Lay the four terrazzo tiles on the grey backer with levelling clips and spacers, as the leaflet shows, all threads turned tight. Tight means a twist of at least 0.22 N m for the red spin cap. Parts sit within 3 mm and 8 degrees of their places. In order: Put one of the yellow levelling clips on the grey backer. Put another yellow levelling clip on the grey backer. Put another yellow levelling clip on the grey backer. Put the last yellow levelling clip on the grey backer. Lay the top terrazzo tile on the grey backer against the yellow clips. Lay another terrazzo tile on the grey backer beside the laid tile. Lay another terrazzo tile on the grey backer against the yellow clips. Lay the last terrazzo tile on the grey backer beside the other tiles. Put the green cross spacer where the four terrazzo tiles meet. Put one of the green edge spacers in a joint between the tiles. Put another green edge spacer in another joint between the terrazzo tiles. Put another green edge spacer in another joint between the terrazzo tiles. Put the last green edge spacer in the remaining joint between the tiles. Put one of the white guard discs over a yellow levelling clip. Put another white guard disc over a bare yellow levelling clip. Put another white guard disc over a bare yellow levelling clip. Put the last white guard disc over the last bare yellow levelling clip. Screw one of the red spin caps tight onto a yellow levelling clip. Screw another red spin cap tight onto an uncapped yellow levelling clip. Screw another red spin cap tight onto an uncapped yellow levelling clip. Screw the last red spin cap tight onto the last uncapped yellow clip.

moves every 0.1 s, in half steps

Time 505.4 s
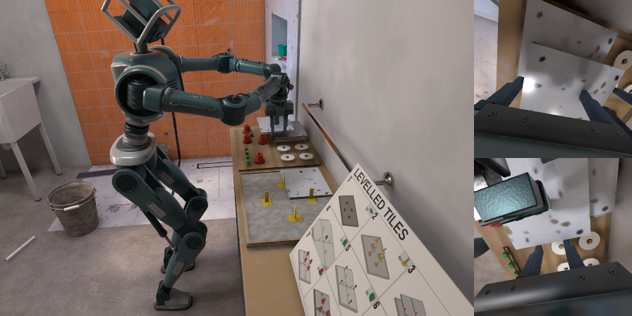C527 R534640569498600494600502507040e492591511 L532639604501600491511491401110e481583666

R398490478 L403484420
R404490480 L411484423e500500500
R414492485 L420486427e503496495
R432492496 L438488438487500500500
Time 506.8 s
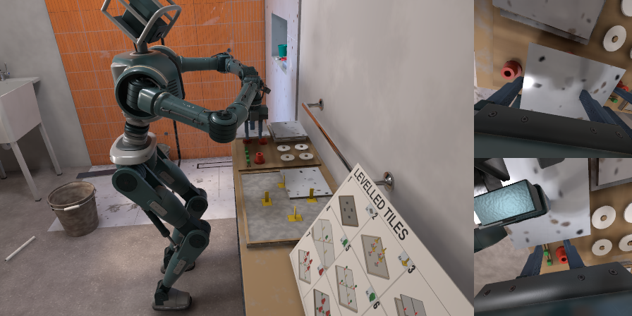C527 R509639556497600493600503507040e485595490 L508637591501600492511492401110e481583666

B500493500
B500489500
B500485500
B500481500
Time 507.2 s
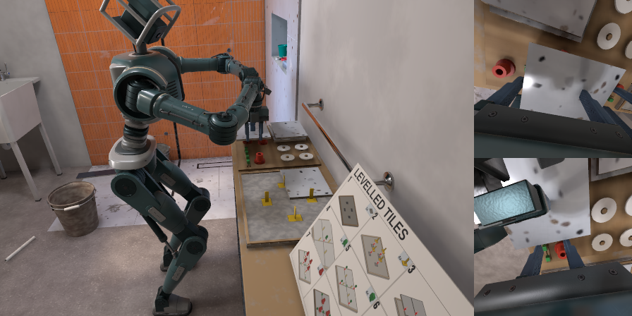C527 R510639551497600493600503507040e485595486 L508637586501600492511492401110e481583662

B500478499
B500475499
B500472500
B500469500
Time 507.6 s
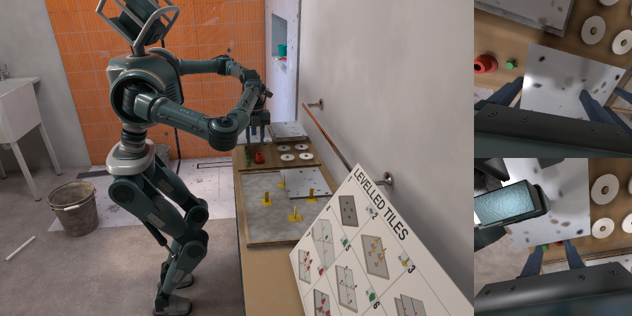C527 R510639540497600493600503507040e486595476 L509637575501600492511492401110e482583652

B499467500
B499465499
B500463499
B500462499
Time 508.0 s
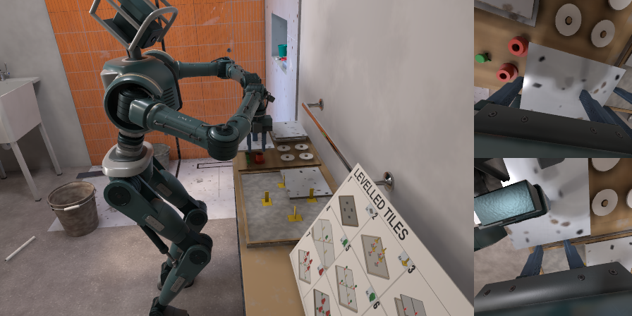C527 R511639524497600493600503507040e486595461 L509637560501600492511492401110e483583637

B500461500
B500460500
B500460500
B500460499
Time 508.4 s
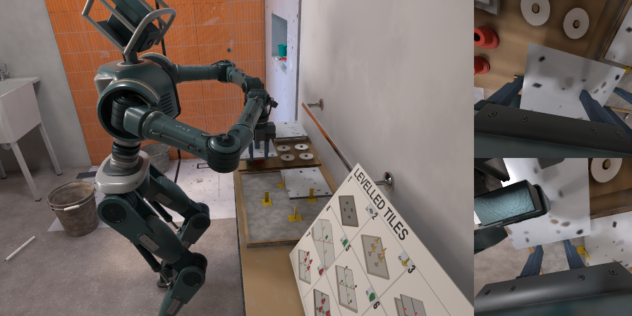C527 R512639508497600493600503507040e487595444 L510637543501600492510492401110e484583621

B500461499
B500461500
B499463500
B499464500
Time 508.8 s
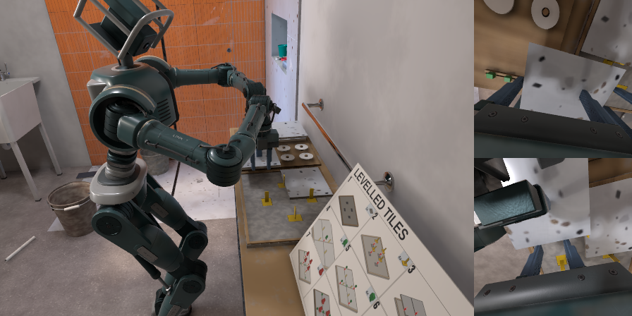C527 R513639491497600493600503507040e488595428 L511637527501600492510492401110e485583604

B500466499
B500468499
B500471499
B500474500
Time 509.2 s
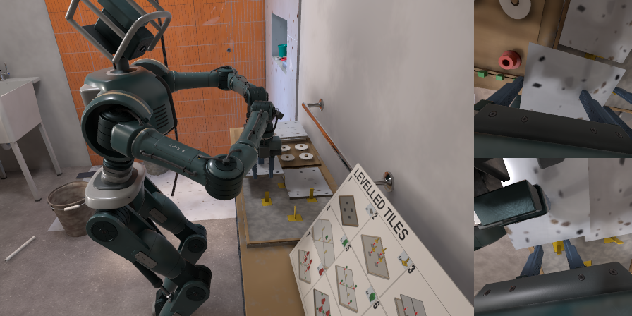C527 R513639478497600493600503507040e488595414 L512637513501600492510492401110e486583590

B500477500
B500480500
B500483500
B500487500
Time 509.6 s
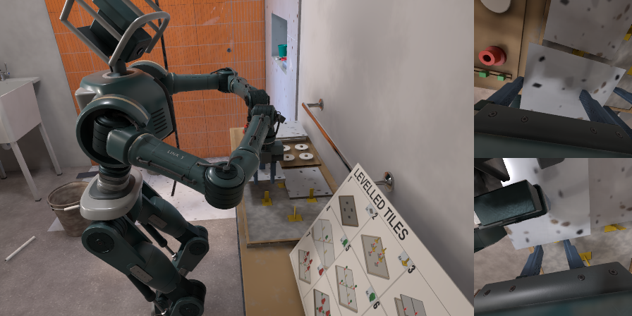C527 R514639470497600493600503507040e489595405 L512637505501600492510492401110e486583582

B500491500
B500495500
hold
hold
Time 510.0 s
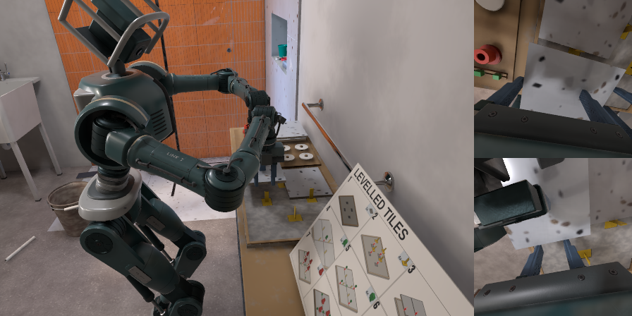C527 R514639468497600493600503507040e489595403 L512637504501600492510492401110e486583579

R497508528 L505502469
R500522525 L508518468
R500538525 L508534468
R498544526 L505540469
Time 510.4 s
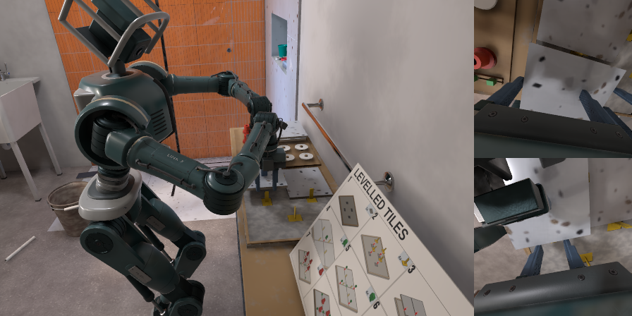C527 R515645468497600493600503506040e488597403 L514644503501600491510491401110e486586578

R494540527 L501536470
R492530528 L499526471
R495518529 L499512471
R495510529 L499502471
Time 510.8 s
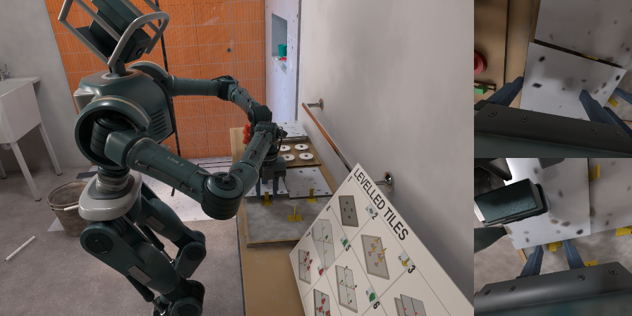C527 R515651468497600493600503507040e487600403 L514650503501600491510491401110e486590578

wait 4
R492496528
hold
hold
R493498523 L502492466
R495500518510500499500 L503494463489502497500
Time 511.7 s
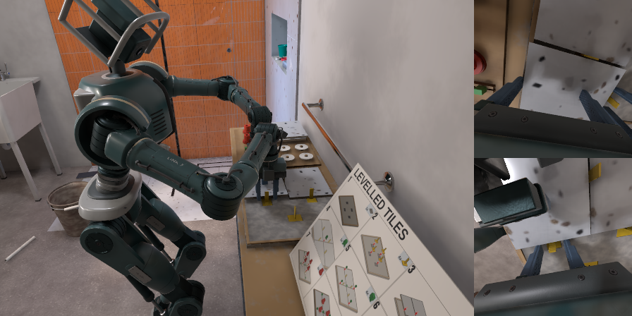C527 R515652467497600494600503507040e487601403 L514650503501600491510491401110e486590578

R496502520 L503496463
R495504525511498501500 L502498466
R492504528 L499496471
R491502530 L497494472
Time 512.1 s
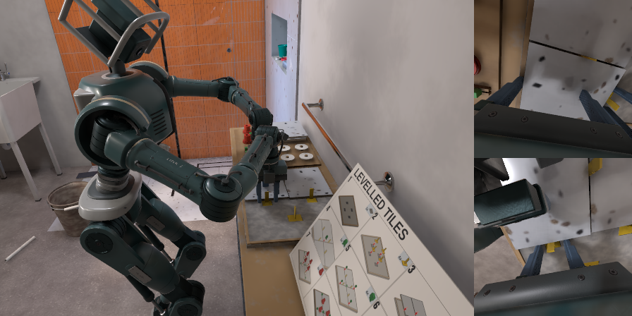C527 R516653466497600493600503506040e486601402 L515652502501600491509491401110e486591576

R491500530 L496494474
R492500532
hold
hold
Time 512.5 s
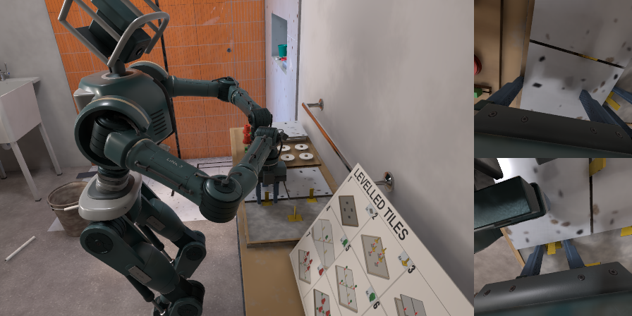C527 R515654467497600493600503506040e486602402 L514652502501600492509492401110e486591577

L497494472
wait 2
R495496523508498499500 L498496480491500499500
R495498516506498500500 L499498485494500500500
R497498511504500499500 L499498492496498499500
R498498507502500499500 L501498497496498499500
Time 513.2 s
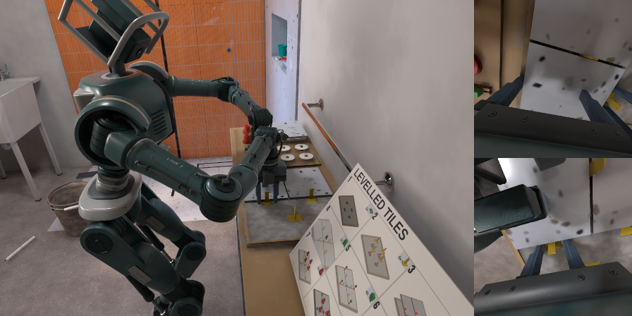C527 R515654467497600492600503506040e486602402 L514652502501600493509493401110e486591576

R499500504 L501498502497500499500
R498500501502500499500 L500498506
R499498496 L499492504
R499492492 L499486504
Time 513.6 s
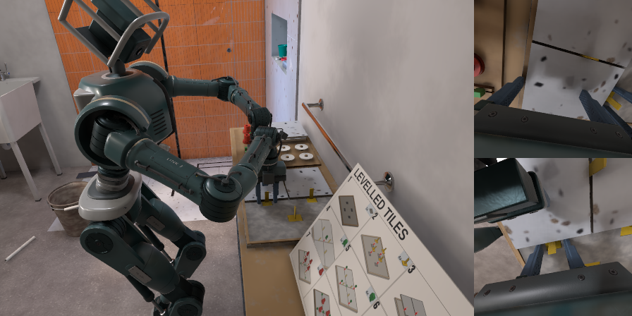C527 R515654466498600493600503506040e486602402 L514651503502600492509492401110e486591577

R500476494 L500472500
R499460498500500500540 L500460500500500500460
R501452502500502500540 L501452504500502500460
R504452507503508501540 L504454507500506500460e503470503
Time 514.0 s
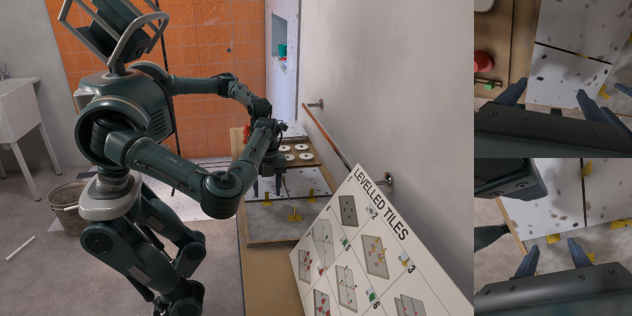C527 R515646466498600493600503505060e487599401 L514643504502600492508492401093e486587578

R514466517503520501540 L512468517502518499460
R521484525504532501540 L519486527502532499463
R524496530506538498537 L522500535502538499500
R527498531506540498500 L524502534501540497500
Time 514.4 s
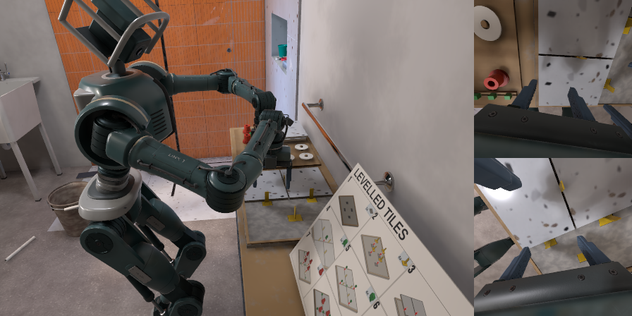C527 R520642471497600497598502482096e489598405 L518640509500600493486493401057e486584581

R527496531506540500500 L524500534503540497500
R528496533506540500500 L524500536504540499500
R527498531506540498500 L522502537504540499500
R527498531506540498500 L524502534501540497500
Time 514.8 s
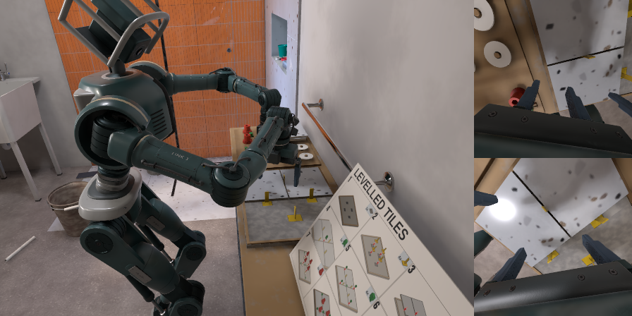C527 R526642478498600501589502454110e491599412 L523640517499600494457495410051e484584583

R529496531506538500500 L524500534501538497500
R529496531506538500500 L524500536501538497500
R529496531506540498500 L524500536503540497500
R528496533506540498500 L524502536503540497500e498488507
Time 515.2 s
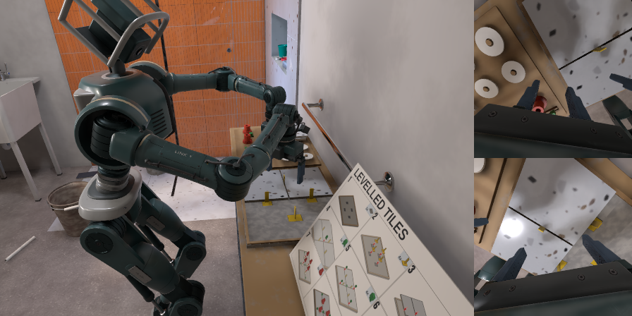C527 R532641484500600505572504431110e493599418 L528640524499600496434496425051e483583586

R529496532508540498500 L524502534504540499500
R529496531508540498500 L524500536504540499500
R527498531506538498500e507494527 L524500534501540497500
R527496531506538500500 L524500534501540497500
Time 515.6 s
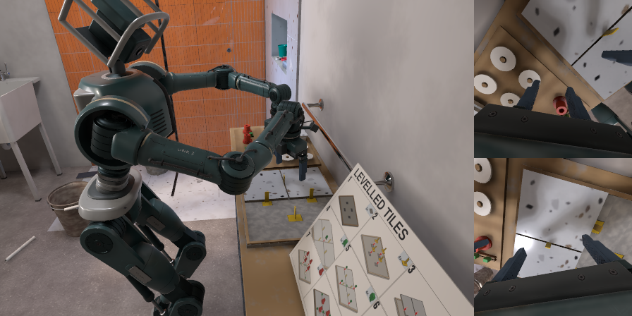C527 R538641491504600509549506413110e494599424 L533640531499600497415498447051e483582588

R529496531506540500500 L524502536503540497500
R529496531506540498500 L524502536503540497500
R529496531506540498500 L524502536503540497500
R528496529506538500500 L524500534502538499500
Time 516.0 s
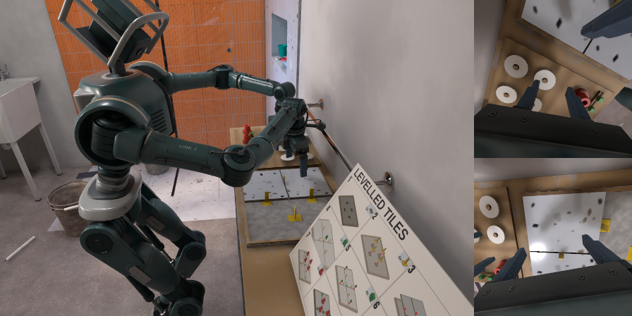C527 R544640498508599511522509403110e495598431 L538641539500600499404500474051e482582589

R526498527506536500500 L521500531502536499500
R523498524504530499500 L517500528501532497500
R516498516504520499500 L513502519501522497500
R509498510502512499500 L508502510502512499500
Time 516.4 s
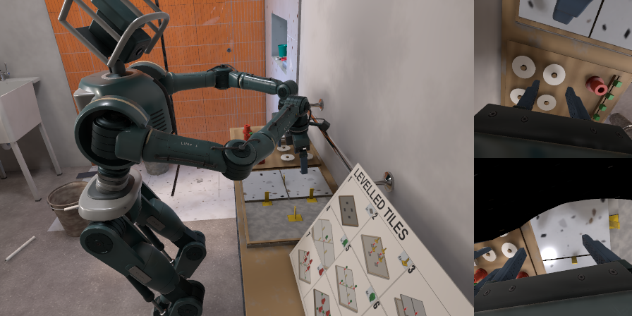C527 R548640502510599512503512401110e496597437 L542641544500600499400500493051e481582589

R504500505502506499500 L503500503
hold
hold
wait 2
B500502500
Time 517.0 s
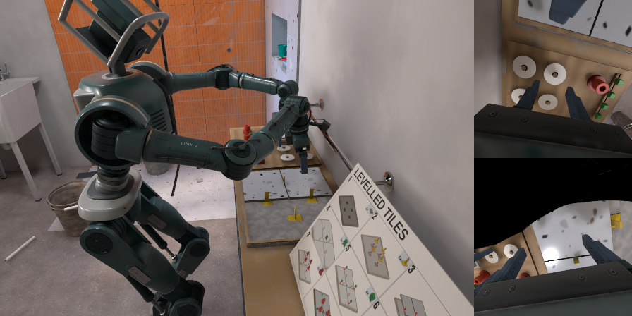C527 R548640502511599512502512401110e496597438 L542641544500600500400500494051e482582589

B500505500
R500500500 B500509500
B500513500
B500517500
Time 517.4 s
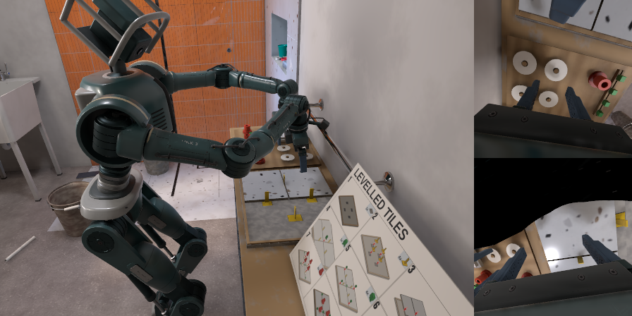C527 R548640505511599513502512401110e496597441 L542641547500600500400500494051e481582592

B500520500
B500523500
B500526500
B501529500
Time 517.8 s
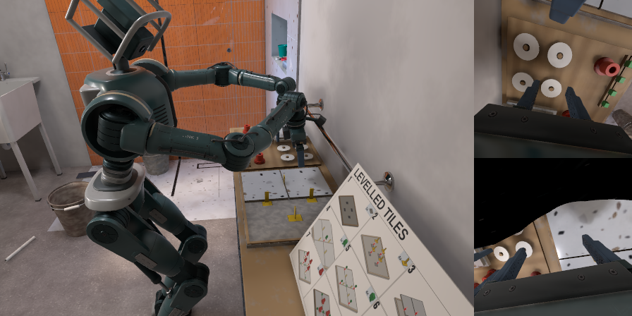C527 R547640515511599513502512401110e495597451 L541641557500600500400500494051e481582602

B501532500
B500534500
B500536500
L500500500 B500538500
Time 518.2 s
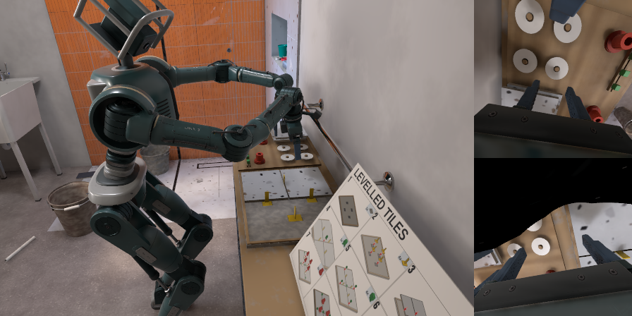C527 R547640527511599512502512401110e494597465 L541641569500600500400500494051e480582616

B501539500
B500540500
B500540500
B500540500
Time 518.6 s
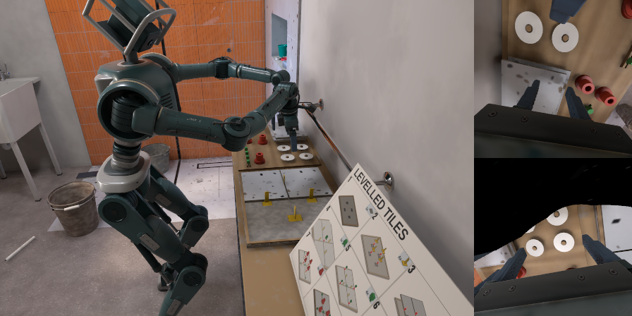C527 R546640546511599512502512401110e494597481 L540641588500600500400500494051e480582633

B501540500
B501539500
B500538500
B500536500
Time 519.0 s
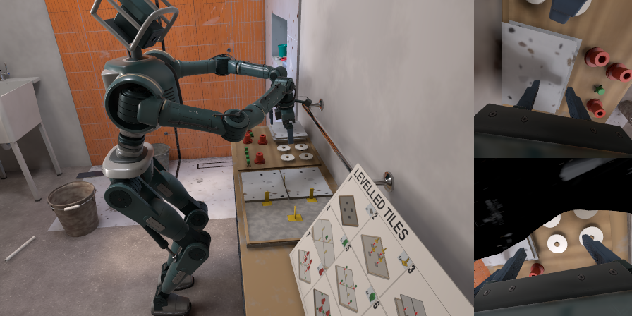C527 R545640562511599512502512401110e493597498 L539641604500600500400500494051e479582649

B500535500
B501533500
B500531500
B500528500
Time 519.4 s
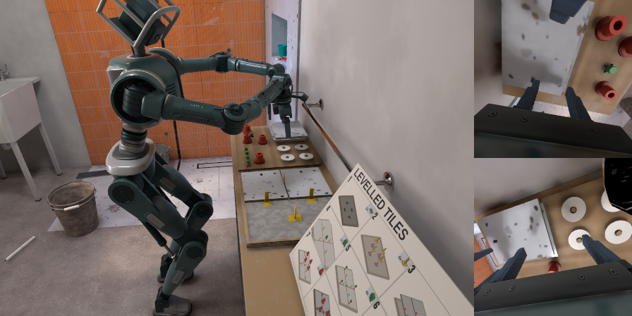C527 R545640576511599512502512401110e492597512 L539641618500600500400500494051e478582663

B500525500
B500522500
B500519500
B500515500
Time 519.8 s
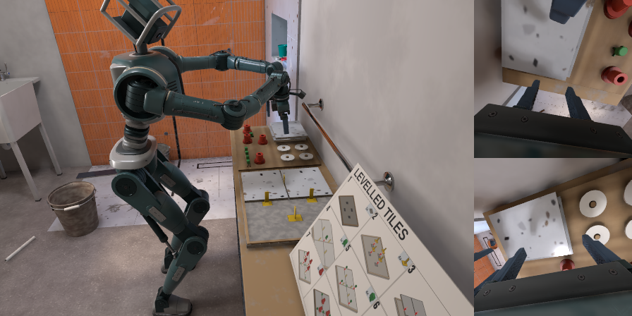C527 R544640586511599512502512401110e492597521 L538641628500600500400500494051e478582673

B501511500
B500507500
B500504500
hold
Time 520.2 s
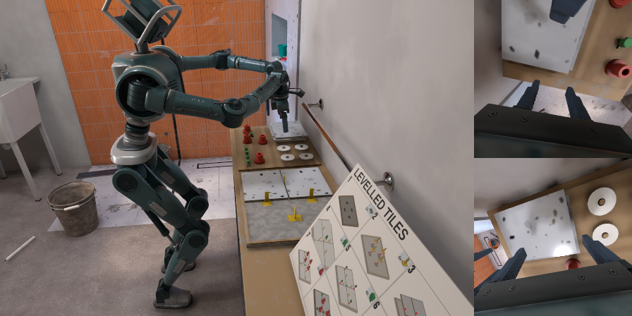C527 R544640589511599512502512401110e492597525 L538641631500600500400500494051e478582676

hold
hold
R513508502 L514508498
R527516504 L526518496
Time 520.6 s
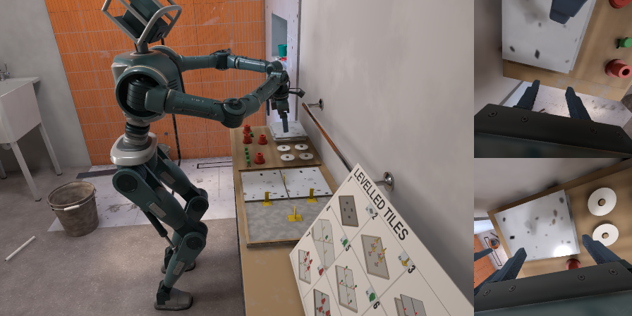C527 R545640589511599513502512401110e492597526 L539641631500600500400500494051e478582675

R536528507 L534528493
R535532510500498500500 L531534492
R522532510 L518532492
R509528510 L508528491
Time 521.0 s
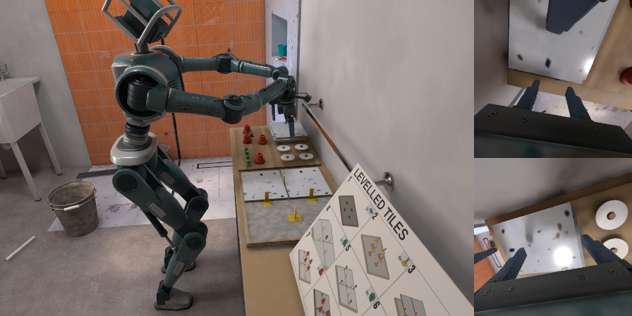C527 R551645591510599513502512401110e491596533 L544647630500600500400500494051e481585669

R500518513 L502516487
R499506515 L501504485500502500500
R498500520 L500496481
R499498521 L501496479500504500500
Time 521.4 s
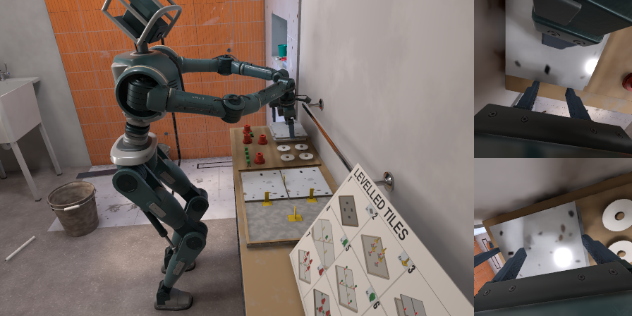C527 R551649593510599511502511401110e491596536 L545650628500600501400500494052e482586667

R496496527 L502494474
R495494529 L501492472
R495480529 L499480471
R493466530 L499466471
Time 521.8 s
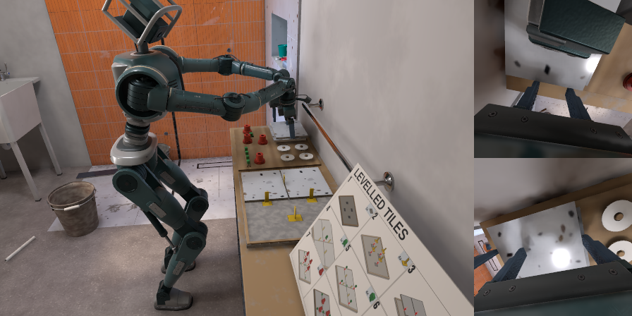C527 R552648593510599508502508400110e491595538 L545649628499600504400499494051e482586666

R488454527 L495456470
R483452525 L489456468
R469462521 L473466462491502499500
R454476513510496499500 L456480455e492492521
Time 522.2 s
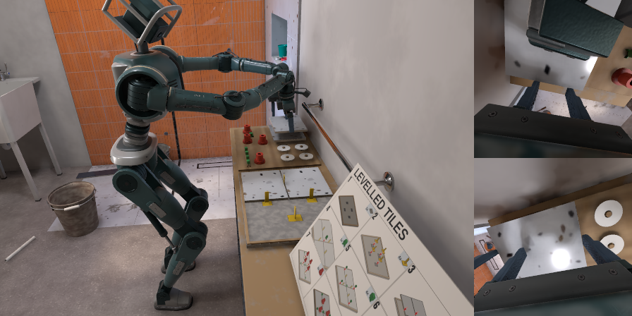C527 R550641592511599508502508400110e492594534 L543642627499600504400499494051e482583668

R448488502511494501500 L452490442491500499500e494494515
R456488489511492501500 L459490431491500499500
R472486471e497514438 L476488413491500499500
R487486454509494501500e496506436 L491486396491500499500
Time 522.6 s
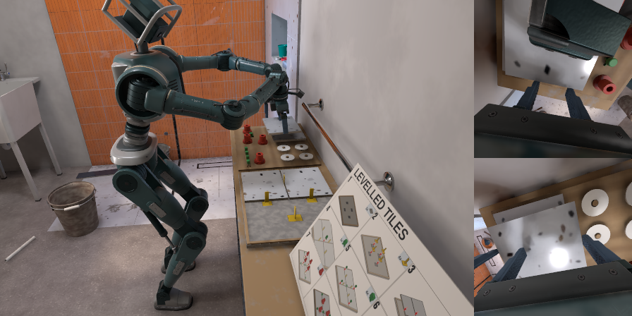C527 R543640584511599509505508400110e491598521 L535641619499600504400500491051e481582669

R497484440509492501500e492504431 L499484380491498499500
R499484433511490501500 L499484374491498499500
R497484440511492501500 L499484380491498499500
R497486451508494499500 L500484391491498497500
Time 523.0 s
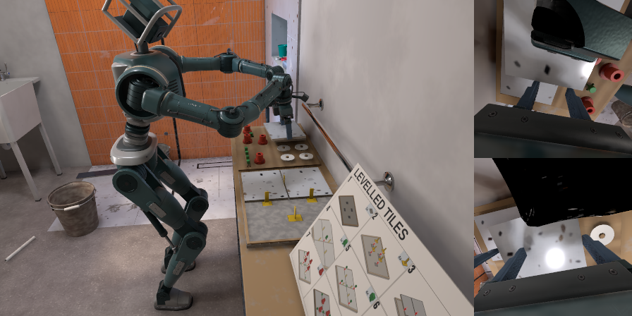C527 R544638566510599509509509401110e489599506 L535639600499600504401499487051e486581655

R497486472508494499500 L501486411
R494490489511494501500 L501488430491500497500
R494492506 L498490448
R492494515 L499492458
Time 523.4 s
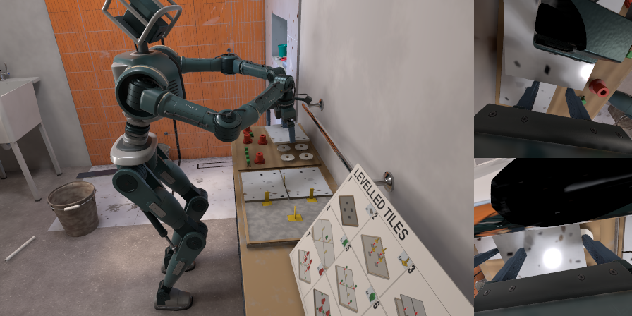C527 R545637557510599510512509401110e488599500 L535638591499600505401500485051e488581646

hold
hold
hold
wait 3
B500497500
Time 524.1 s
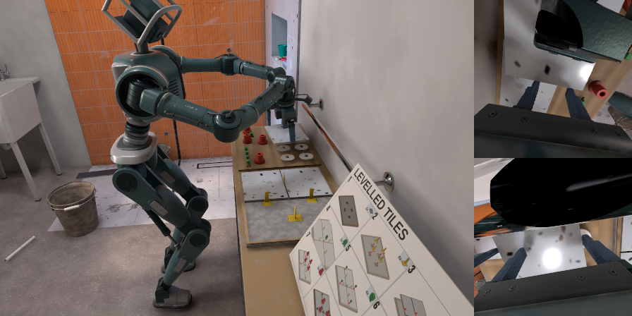C527 R545637556510599510512508401110e487599499 L535638590499600504401500485051e488581646

B500494499
B500490498
B501487498
B501484498
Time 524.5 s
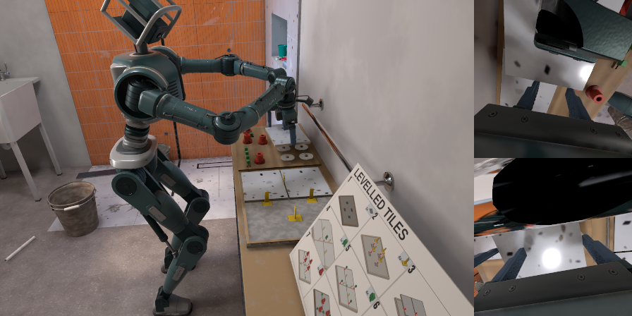C527 R545637551510599510511508401110e487599495 L536638585499600504401500486051e488581642

B501481497
B501478497
B501475497
B501472496
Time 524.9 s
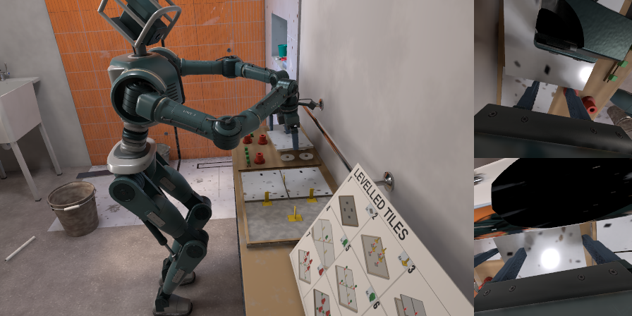C527 R546637540510599509510508401110e488599485 L537638574499600504401500487051e490581632

B501470495
B501468495
B502466495
B502465495
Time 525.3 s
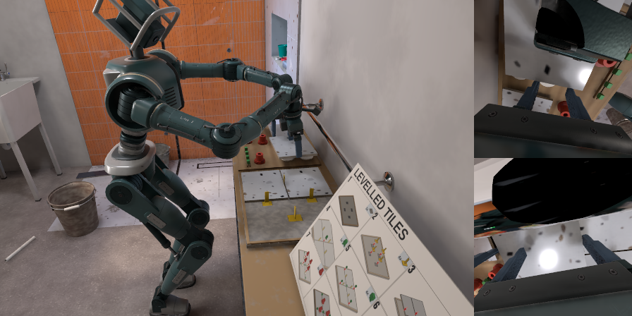C527 R546637526510599509509508401110e488599471 L538638561499600504401500488051e492581617

B502463495
B501462495
B501460494
B501460494
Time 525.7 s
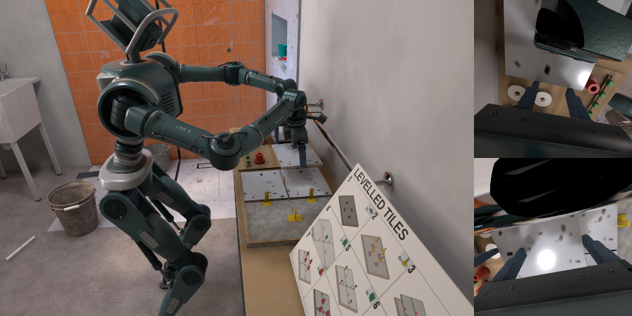C527 R547637506510599509507508401110e487599454 L539638540499600504401500490051e494581600

B502459494
B502459494
B502459494
B502459494
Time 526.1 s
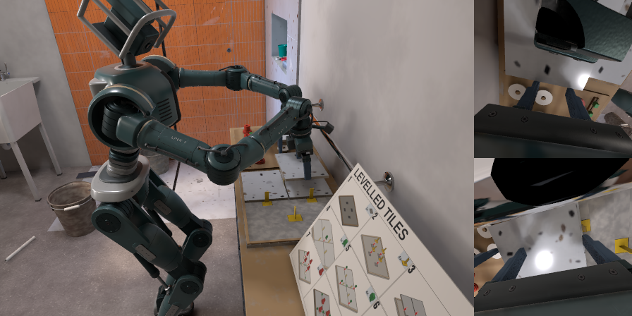C527 R547637486510599509505509401110e487599435 L540638521499600504400500491051e496581581

B502461495
B501461495
B501462495
B501463494
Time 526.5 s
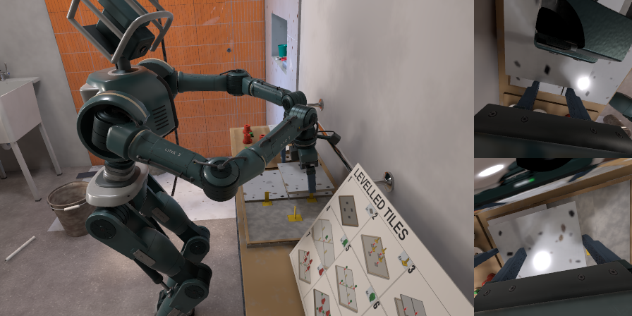C527 R547637467511599509504509400110e486599417 L541638502499600504400500493051e497581563

B502466495
B502468495
B501470496
B501472496
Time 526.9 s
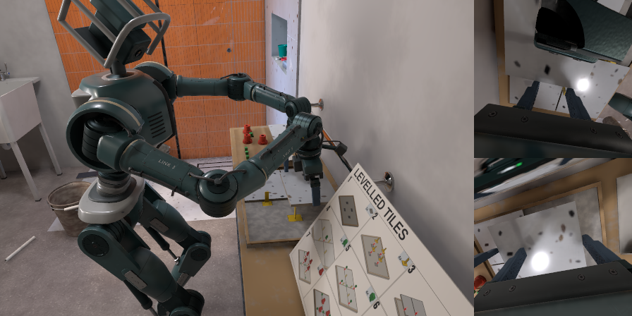C527 R547637452511599509503509400110e485599402 L541638487499600504400500494051e498581548

B501474496
B501477497
B501480497
B501483498
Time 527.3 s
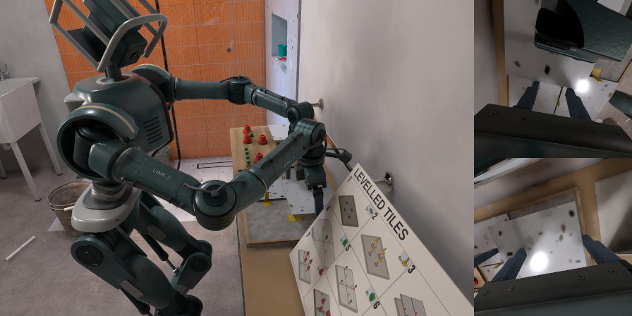C527 R547637441511599509502509400110e484599392 L541638477499600504400500495051e499581537

B501486498
B500490498
B500493499
L495492474
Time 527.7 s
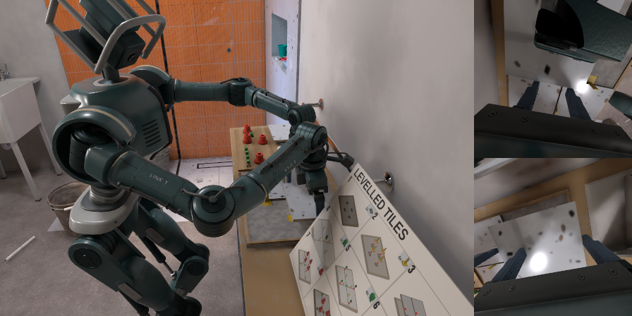C527 R546637437511599509501509400110e484599387 L541638472499600504400500496051e499581532

hold
hold
hold
hold
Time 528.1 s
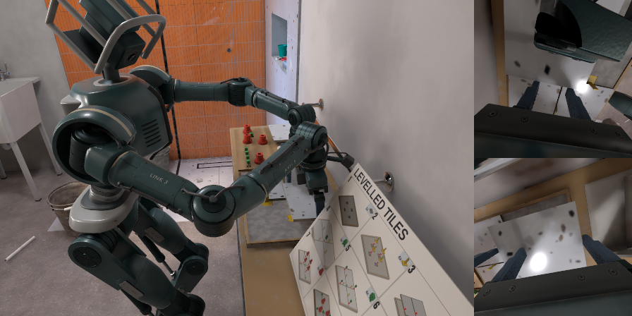C527 R546637437511599509501508400110e484599387 L541638472499600504400500496051e499581532

R508496532 L507496475
R520502535509496500500 L519500478490500498500
R530510537 L529506481
R531520536 L530514480490500498500
